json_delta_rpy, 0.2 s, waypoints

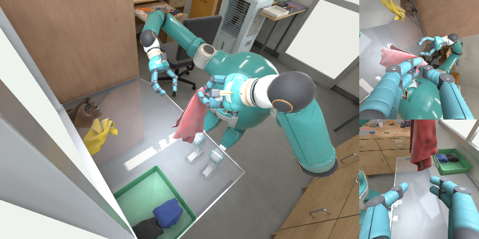R 417 -161 1073, 20 82 -53, 98 -20 7, 44, tips 0 -31 145, 12 30 147, -12 30 147. L 470 42 1238, -11 -76 -64, -45 -54 71, 0, tips 0 4 145, 12 -2 147, -12 0 146. Base. Camera 814 228 1574, -50 -38 -78, -71 69 12

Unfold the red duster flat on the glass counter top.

{"right": {"rotation": {"roll": 0.0, "pitch": -0.1, "yaw": 0.1}, "thumb": {"thumb_x": 0.0, "thumb_y": -0.9, "thumb_z": -0.3}, "index": {"index_x": 0.0, "index_y": 0.1, "index_z": -0.1}, "middle": {"middle_x": 0.0, "middle_y": -0.2, "middle_z": -0.1}}, "left": {"position": {"x": -0.1, "y": 0.0, "z": 0.0}, "thumb": {"thumb_x": 0.0, "thumb_y": -23.5, "thumb_z": -14.7}, "index": {"index_x": 0.0, "index_y": 20.0, "index_z": -11.4}, "middle": {"middle_x": 0.0, "middle_y": 17.0, "middle_z": -10.0}}, "base": {"forward": 0.0, "left": 0.1, "turn_left": 0.0}}
